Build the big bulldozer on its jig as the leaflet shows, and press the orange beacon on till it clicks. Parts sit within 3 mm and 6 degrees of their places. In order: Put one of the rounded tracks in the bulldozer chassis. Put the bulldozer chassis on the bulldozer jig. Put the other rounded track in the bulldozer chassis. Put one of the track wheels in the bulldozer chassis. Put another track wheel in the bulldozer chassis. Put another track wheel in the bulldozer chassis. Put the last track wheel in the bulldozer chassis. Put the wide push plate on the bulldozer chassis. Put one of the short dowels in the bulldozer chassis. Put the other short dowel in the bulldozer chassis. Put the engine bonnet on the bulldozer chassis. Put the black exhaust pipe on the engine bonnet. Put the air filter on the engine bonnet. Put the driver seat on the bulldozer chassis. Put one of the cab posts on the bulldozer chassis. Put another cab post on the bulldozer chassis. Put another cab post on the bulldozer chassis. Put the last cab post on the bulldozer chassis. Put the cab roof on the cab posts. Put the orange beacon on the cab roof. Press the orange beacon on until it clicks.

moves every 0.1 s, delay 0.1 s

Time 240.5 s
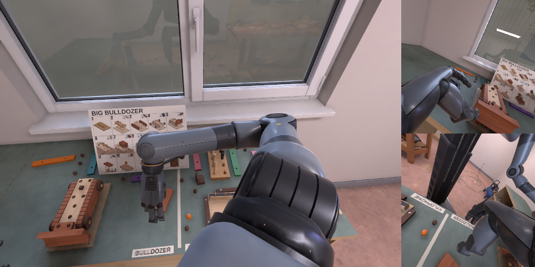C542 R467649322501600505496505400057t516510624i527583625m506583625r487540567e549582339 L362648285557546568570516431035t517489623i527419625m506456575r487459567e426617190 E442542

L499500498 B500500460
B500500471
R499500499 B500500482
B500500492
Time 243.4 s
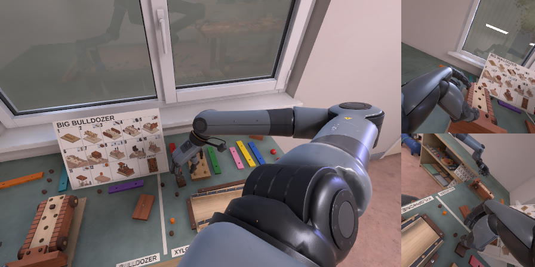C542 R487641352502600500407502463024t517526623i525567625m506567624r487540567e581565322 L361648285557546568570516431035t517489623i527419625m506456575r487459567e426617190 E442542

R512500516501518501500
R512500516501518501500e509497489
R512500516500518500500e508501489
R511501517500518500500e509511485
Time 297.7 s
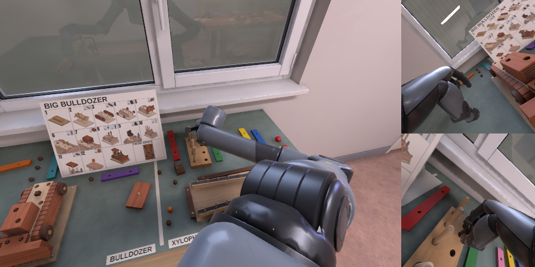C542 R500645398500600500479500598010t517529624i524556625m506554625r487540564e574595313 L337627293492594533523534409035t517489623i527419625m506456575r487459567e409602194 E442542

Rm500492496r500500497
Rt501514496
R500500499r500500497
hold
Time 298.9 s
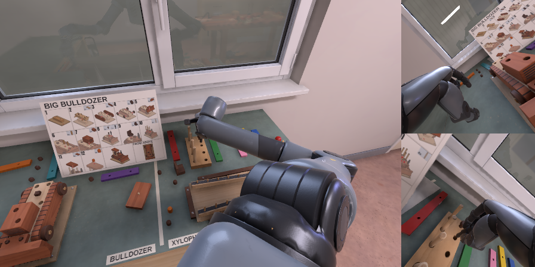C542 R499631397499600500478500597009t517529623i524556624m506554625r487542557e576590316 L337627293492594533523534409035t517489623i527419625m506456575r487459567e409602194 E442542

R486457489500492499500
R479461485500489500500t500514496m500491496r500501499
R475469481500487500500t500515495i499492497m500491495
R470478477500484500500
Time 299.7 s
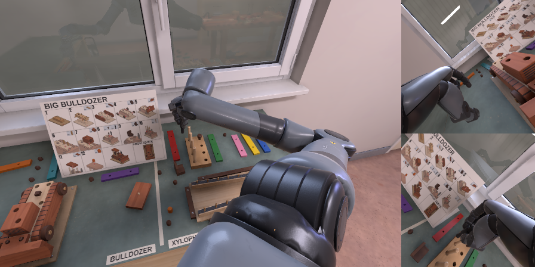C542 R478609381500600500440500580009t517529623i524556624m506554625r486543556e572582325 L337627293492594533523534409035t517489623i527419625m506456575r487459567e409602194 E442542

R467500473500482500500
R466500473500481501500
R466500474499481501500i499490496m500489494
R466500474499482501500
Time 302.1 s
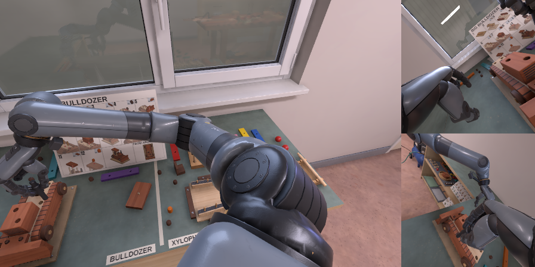C542 R387609311499600498430498429009t517530623i524556624m506554625r486543556e487581336 L337627293491594533523534409035t517489623i527419625m506456575r487459567e409602194 E442542

R472501478501485500500
R478504483500488500500
R485508488500492501500
R492511494500496501500
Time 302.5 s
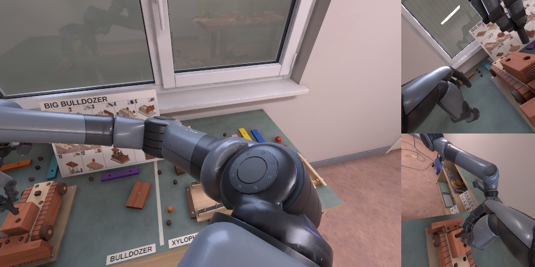C542 R376610302500600497446498416009t517530623i524556624m506554625r486543556e474577328 L337627293492594533523534409035t517489623i527419625m506456575r487459567e409602194 E442542

R497512498
R499508500
hold
hold
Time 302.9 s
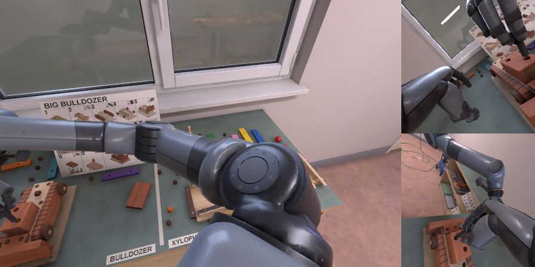C542 R374614301500600497448497415009t517530623i524556624m506554625r486543556e472578326 L337627293492594533523534409035t517489623i527419625m506456575r487459567e409602194 E442542

hold
hold
hold
R501501500502499499500
R501501499505500499500
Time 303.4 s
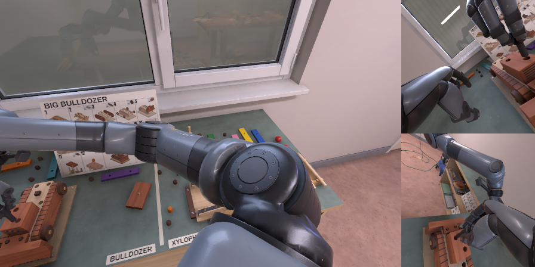C542 R375614301500600498448499414009t517530623i524556624m506554625r486543556e472578326 L337627293492594533523534409035t517489623i527419625m506456575r487459567e409602194 E442542

R500501498505500499500
R500501499504500499500
R500503499503500499500
R500504499
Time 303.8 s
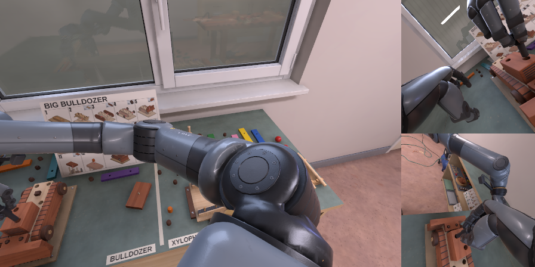C542 R375615301502600505448505415009t517530623i524556624m506554625r486543556e471577326 L337627293492594533523534409035t517489623i527419625m506456575r487459567e409602194 E442542

R500505500
R500506500
R501508500
R501509500
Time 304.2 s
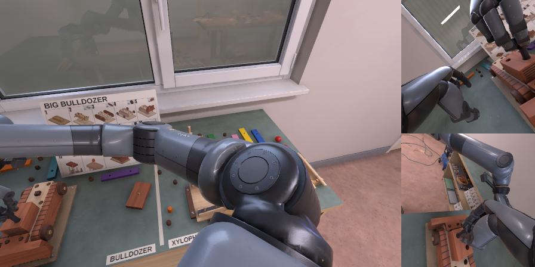C542 R375618301502600505448505415009t517530623i524556624m506554625r486543556e472578326 L337627293492594533523534409035t517489623i527419625m506456575r487459567e409602194 E442542

R500509500
R500508500
hold
hold
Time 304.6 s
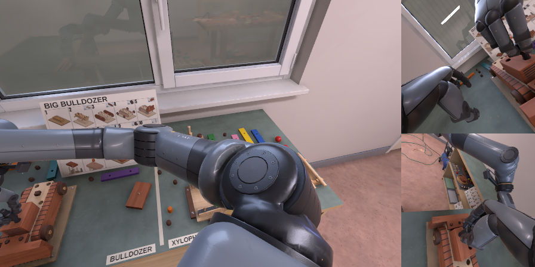C542 R375621301502600505448505415009t517530623i524556624m506554625r486543556e472580325 L337627293492594533523534409035t517489623i527419625m506456575r487459567e409602194 E442542

hold
hold
hold
Rt501511497i500495498m500493496
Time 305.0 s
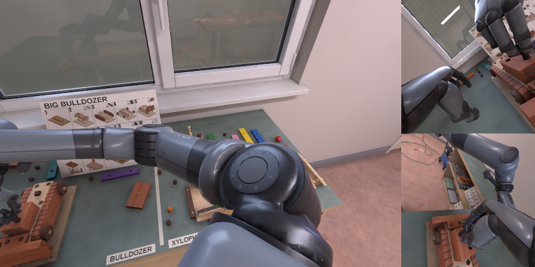C542 R375621301502600505448505415009t517530623i524556624m506554625r486543556e472580325 L337627293492594533523534409035t517489623i527419625m506456575r487459567e409602194 E442542

Rt500502500i500499500m500499500
Rt500499500i500501500m500501500
Rt500499500i500502500m500502500
Rt500499500i500502500m500502500
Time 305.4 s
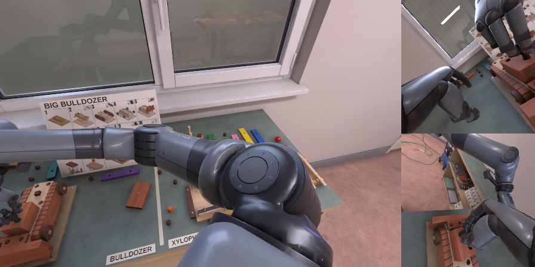C542 R375621301502600505448505415013t516527624i524557625m506555625r486543556e472580325 L337627293492594533523534409035t517489623i527419625m506456575r487459567e409602194 E442542

Rt500498500i500503500m500503500
Rt500495500i501508500m500510500r500499503
R500500500t500496500m500510500r500498506
Rt500499500r500497507
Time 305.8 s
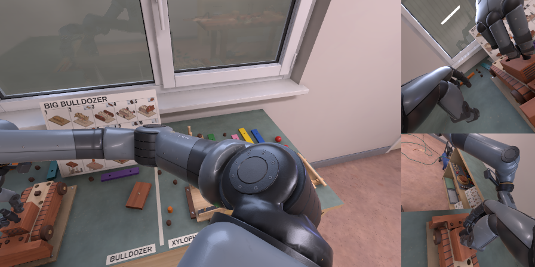C542 R375621301502600505448505415024t516524624i525564624m506563625r487542559e472580325 L337627293492594533523534409035t517489623i527419625m506456575r487459567e409602194 E442542

Rt501503500m500503500r500498506
Rt501504500r500499505
Rr500500503
Rt500502500
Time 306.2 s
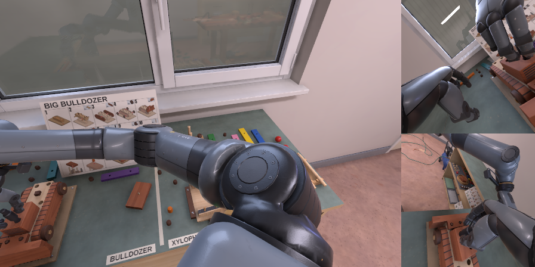C542 R375621301502600505448505415023t517527624i525566624m506566625r487540566e472580325 L337627293492594533523534409035t517489623i527419625m506456575r487459567e409602194 E442542

hold
hold
hold
R500493500t500496500i500504500m500504500
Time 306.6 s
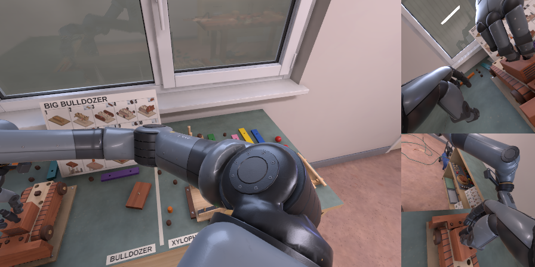C542 R375621301502600505448505415022t517528624i525566624m506566625r487540566e472580325 L337627293492594533523534409035t517489623i527419625m506456575r487459567e409602194 E442542

R500485500
R501477500
R501473500
R500473500
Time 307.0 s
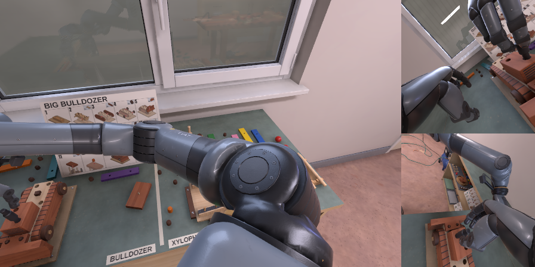C542 R375612301501600505448505415030t517524624i526570625m506570625r487540566e471576326 L337627293492594533523534409035t517489623i527419625m506456575r487459567e409602194 E442542

R501476501
R506481505500503500500
R513488511499506500500t500498500i500502500m500502500
R521494518499509500500
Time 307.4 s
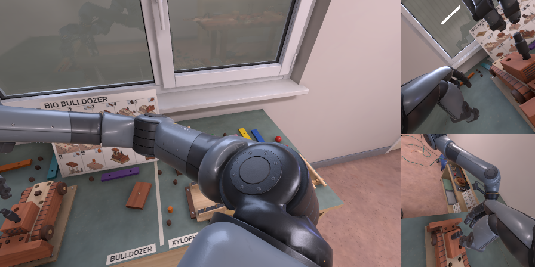C542 R378604303502600505444505417031t517523624i526570625m506571625r487540566e474575330 L337627293492594533523534409035t517489623i527419625m506456575r487459567e409602195 E442542

R528498525499512500500e534506523
R535500530500514500500
R539500534500516500500
R541500535499518500500
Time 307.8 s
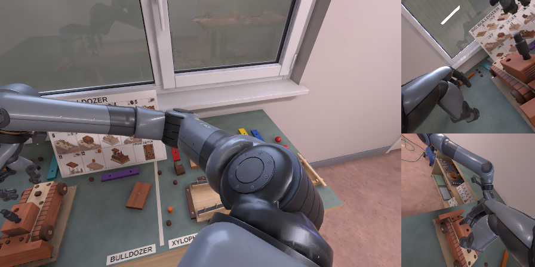C542 R392604316502600504428504431034t517522624i526572625m506572625r487540566e492579340 L337627293492594533523534409035t517489623i527419625m506456575r487459567e409602194 E442542

R542500536499518500500
R542500536499517500500
R541500536499517500500
R541500536500518499500
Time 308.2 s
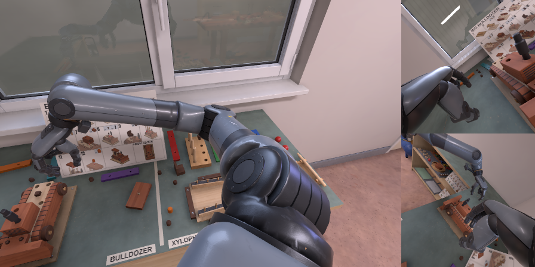C542 R410604332502600502412503453034t517522624i526572625m506572625r487540566e516579346 L337627293492594533523534409035t517489623i527419625m506456575r487459567e409602194 E442542

R541500535500518499500
R541500535499518500500
R541500536499517500500
R541500536500517500500
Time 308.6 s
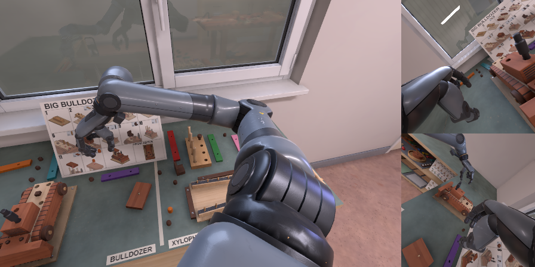C542 R429604348502600501402502479034t517522624i526572625m506572625r487540566e538575346 L337627293492594533523534409035t517489623i527419625m506456575r487459567e409602194 E442542

R541500536500518500500
R542500536500518500500
R541500535500517500500
R541500535500517499500
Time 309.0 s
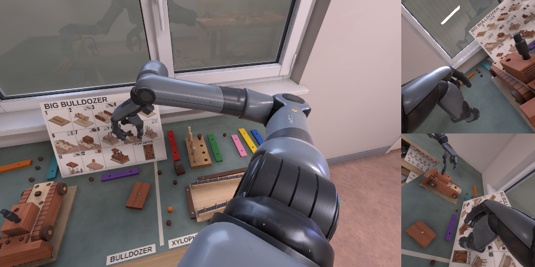C542 R447604364501600500400501506034t517522624i526572625m506572625r487540566e556569341 L337627293492594533523534409035t517489623i527419625m506456575r487459567e409602194 E442542

R541500536500518499500
R541500537500518500500
R542500537501518500500
R542501537500518500500
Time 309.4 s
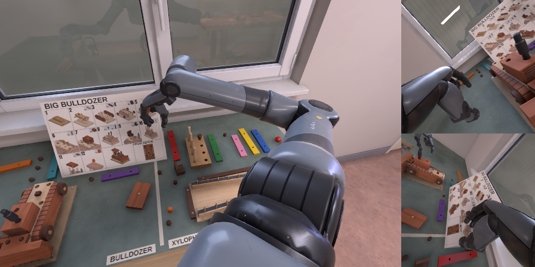C542 R465604380500600500406500533034t517522624i526572625m506572625r487540566e567571333 L337627293492594533523534409035t517489623i527419625m506456575r487459567e409602194 E442542

R542501536500518500500e515505487
R542504536500518499500
R541509536500518499500
R536518533501516500500
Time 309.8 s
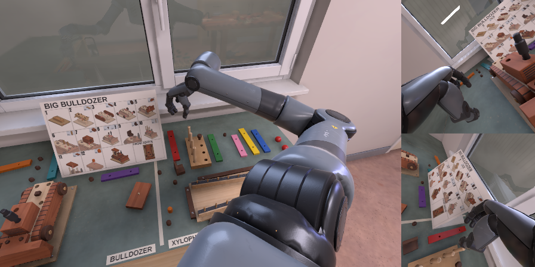C542 R483605396500600500418500557034t517522624i526572625m506572625r487540566e573574328 L337627293492594533523534409035t517489623i527419625m506456575r487459567e409602194 E442542

R532529528501514500500
R525539521500511500500
R519546516500508500500
R513545511501506500500
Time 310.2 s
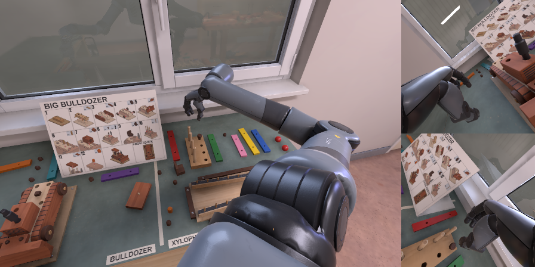C542 R495621406499600500429500571034t517522624i526572625m506572625r487540566e574580324 L337627293492594533523534409035t517489623i527419625m506456575r487459567e409602194 E442542

R510539508501504499500e499510496
R506528505500503499500
R504517503500502500500
R502509501
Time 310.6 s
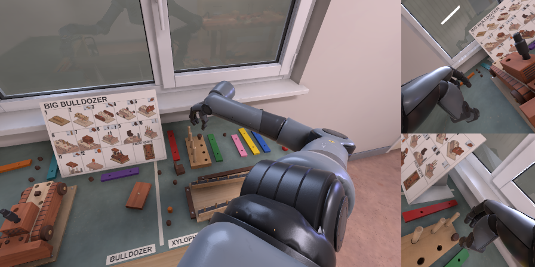C542 R498634408500600500433500574034t517522624i526572625m506572625r487540566e573583323 L337627293492594533523534409035t517489623i527419625m506456575r487459567e409602194 E442542

hold
hold
hold
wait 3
R499505499
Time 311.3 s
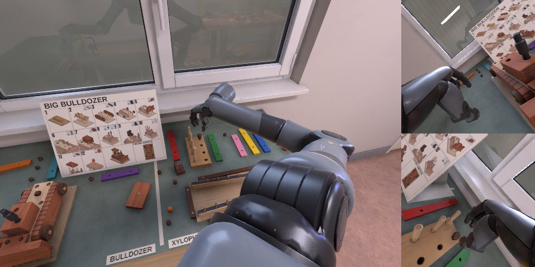C542 R498635409500600500433500574034t517522624i526572625m506572625r487540566e573584323 L337627293492594533523534409035t517489623i527419625m506456575r487459567e409602194 E442542

R499510499
R499517499
R499521498
R499521499
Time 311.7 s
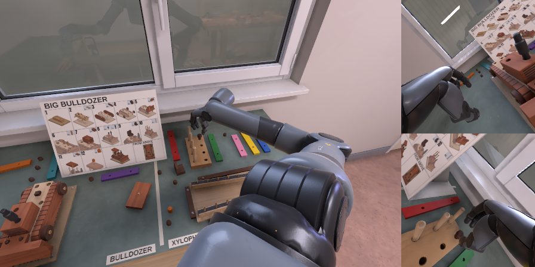C542 R497641408500600500433500574034t517522624i526572625m506572625r487540566e572586322 L337627293492594533523534409035t517489623i527419625m506456575r487459567e409602194 E442542

R500517500t500502500i500498500m500497500
R500513499t500505499i500499500m500498499
R500509499t500502500i500498500m500498500
hold
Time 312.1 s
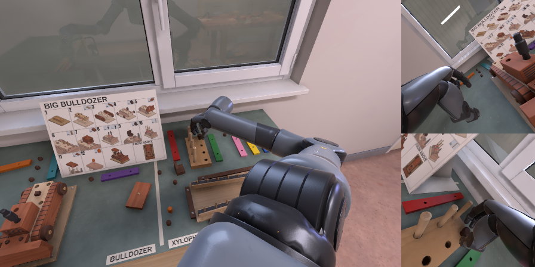C542 R497648408500600500433500574029t517525623i526571625m506570624r487540566e571589322 L337627293492594533523534409035t517489623i527419625m506456575r487459567e409602194 E442542

R500501500
Rt500502500i500498500m500497500
Rt500505500i500496500m500495500
Rt500505500i500496500m500495500
Rt500505500i500495500m500495500
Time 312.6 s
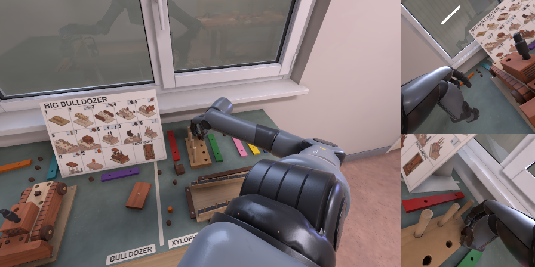C542 R497648408500600500433500574024t517527624i525567625m506567625r487540566e571589322 L337627293492594533523534409035t517489623i527419625m506456575r487459567e409602194 E442542

Rt500505500i500495500m500494500
Rt500505500i500495500m500494500
Rt500500499i500495500m500500499
Rt500500499i500495500
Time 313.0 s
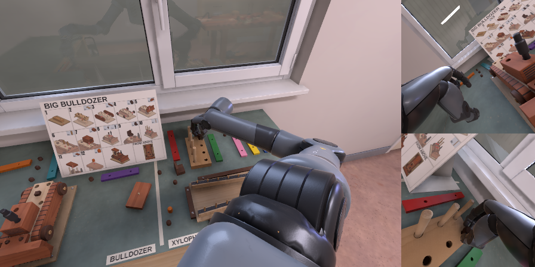C542 R497648408500600500433500574016t517530624i525562625m506562626r487540566e571589322 L337627293492594533523534409035t517489623i527419625m506456575r487459567e409602194 E442542

Rt501509498i500497499m500495498
Rt501517496i500496498m500491498r500500497
Rt501518496i500496498m500491498
Rt501515496i500495498m500491497r500500497
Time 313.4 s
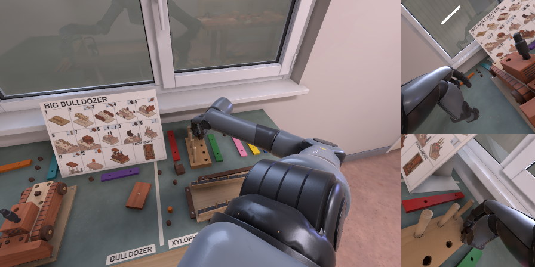C542 R497648408500600500433500574014t517532624i525561624m506562625r487540565e571589322 L337627293492594533523534409035t517489623i527419625m506456575r487459567e409602194 E442542

Rm500490496r500500497
Rr500500497
hold
R500499500r500500497
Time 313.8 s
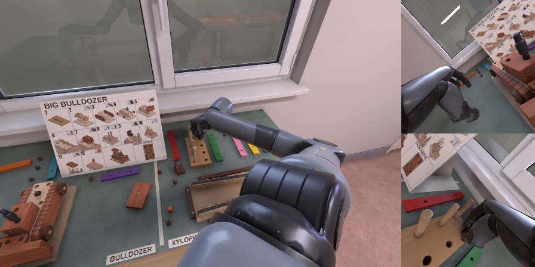C542 R497648408500600500433500574013t517532624i525561624m506563625r487540561e571589322 L337627293492594533523534409035t517489623i527419625m506456575r487459567e409602194 E442542

R500493500
R500486500
R500481500r500501498
R500477499
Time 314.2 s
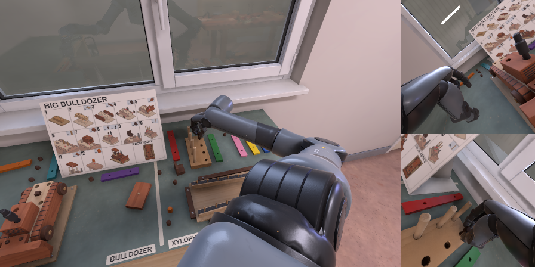C542 R497644408500600500433500574013t517532624i525561624m506563625r487540559e572587322 L337627293492594533523534409035t517489623i527419625m506456575r487459567e409602194 E442542

R497469498500499500500
R493461495500497500500r500501499
R489456491500495500500
R483455488500493500500m500489495r500502499
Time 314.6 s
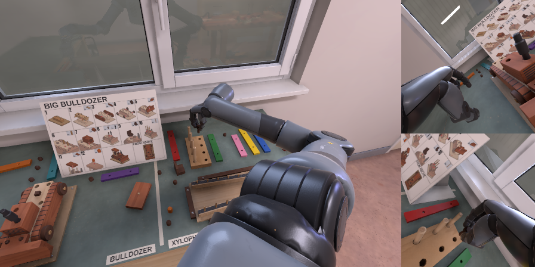C542 R495629406500600500431500572013t517532624i525561624m506563625r487541557e574581323 L337627293492594533523534409035t517489623i527419625m506456575r487459567e409602194 E442542

R475461485500491500500t501516495i500493498m500488495e497483511
R467470483500488500500t501518493m500487494
R459480480500485500500t500513496i500495499m500490496
R453489478500483500500
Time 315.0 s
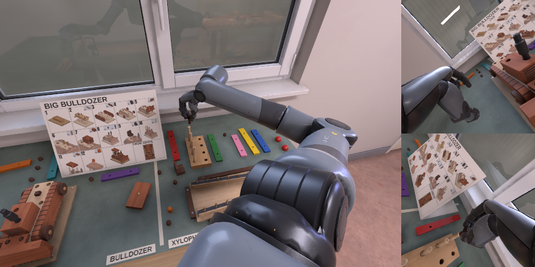C542 R483614400500600501420499560013t517532624i525561624m506562625r486543556e571575329 L337627293491594533523534409035t517489623i527419625m506456575r487459567e409602194 E442542

R450495478499483500500t500514496m500489495
R449498478499483500500t501516495i500494498m500488495
R449500478500482501500t501518494i499493497m500487494
R450501478500482501500t501519493i499492497
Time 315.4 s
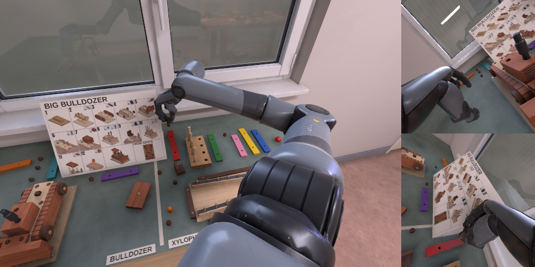C542 R461611390500600500407500537013t517532624i525560624m506562625r486543556e560572338 L337627293491594533523534409035t517489623i527419625m506456575r487459567e409602194 E442542

R450500476500482501500
R450500474500482501500i500493498
R451500472500482501500
R452500471500482502500
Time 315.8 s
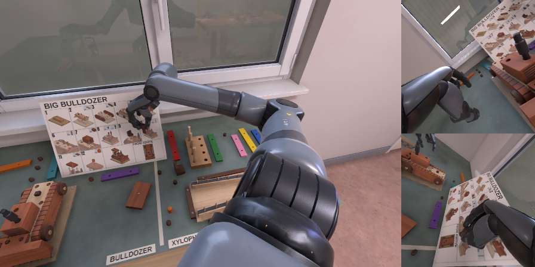C542 R439612379500600500400500510013t517532623i525560624m506562625r486543556e543576344 L337627293491594533523534409035t517489623i527419625m506456575r487459567e409602194 E442542

R454500469500482501500
R455500467500482501500
R457500465500482501500
R458500463500482501500
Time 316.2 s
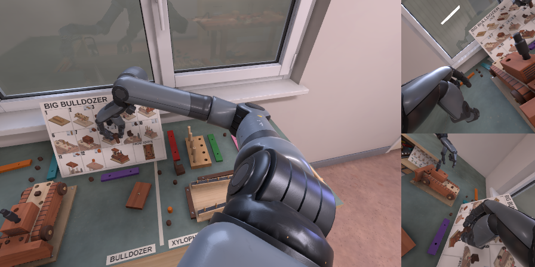C542 R419612364499600500402499482013t517532623i525560624m506562625r486543556e525580346 L337627293491594533523534409035t517489623i527419625m506456575r487459567e409602194 E442542

R460499462500482501500
R461499461500482501500
R462500460500482501500
R463500458500482501500
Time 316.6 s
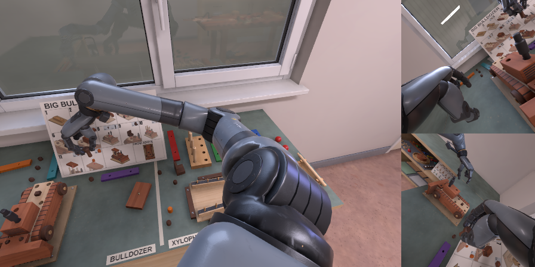C542 R401612347498600500411498455013t517532623i525560624m506562625r486543556e505582343 L337627293491594533523534409035t517489623i527419625m506456575r487459567e409602194 E442542

R464499458500482500500
R465499458500482500500
R464500458500483501500
R465500459500483501500
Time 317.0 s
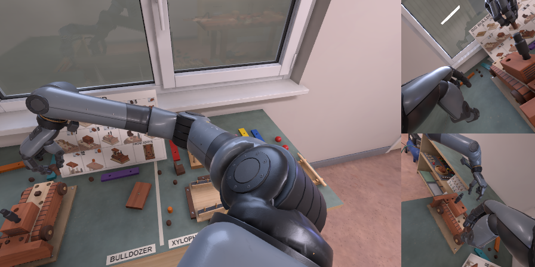C542 R385612329499600499427498432013t517532623i525560624m506562625r486543556e486580336 L337627293491594533523534409035t517489623i527419625m506456575r487459567e409602194 E442542

R468500462500484501500
R472500467500487501500
R479504475500490500500t501518494m500486493
R486508482500493500500
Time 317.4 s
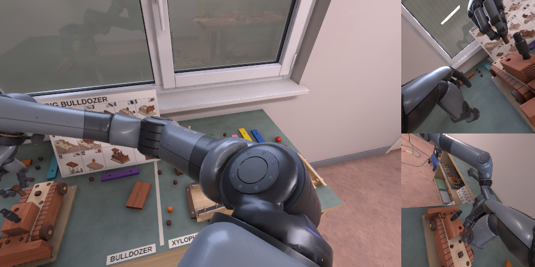C542 R372612313498600498444498417013t517532623i525560624m506562625r486543556e470575325 L337627293492594533523534409035t517489623i527419625m506456575r487459567e409602194 E442542

R492511491500496501500
R497512497t500516495i500495498m500488494
R500508500t500513497i500496499m500489495
hold
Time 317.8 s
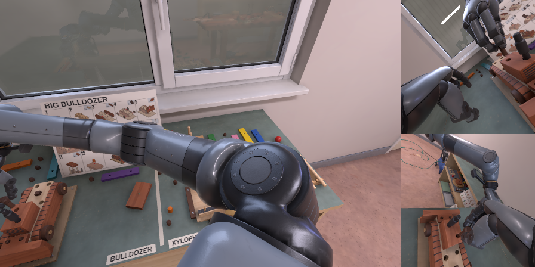C542 R369617309498600498448497414013t517532623i525560624m506562625r486543556e467576322 L337627293492594533523534409035t517489623i527419625m506456575r487459567e409602194 E442542

hold
Rt500514496
hold
R500500500
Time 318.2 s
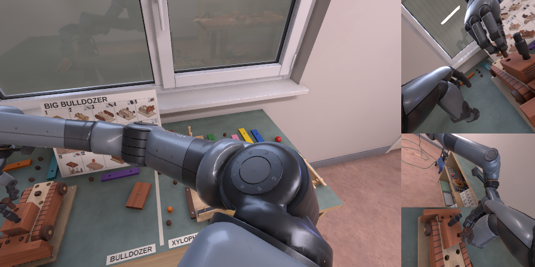C542 R369617309498600498448497415013t517531624i525560624m506562625r486543556e467576322 L337627293492594533523534409035t517489623i527419625m506456575r487459567e409602194 E442542

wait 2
R500502498502500499500
R500504497503500499500
R499505498
R500505499501500500500
